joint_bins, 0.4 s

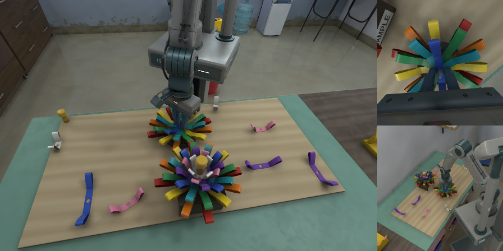R joints -28 34 -9 122 13 25 25, 454 148 70, 0 0 -100, -28 -96 0, 23. Torso joints 592. Base. Camera 866 318 545, -64 -22 -74, -36 93 4

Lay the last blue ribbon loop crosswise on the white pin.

139 118 127 109 116 156 108 53 128 128 128 128
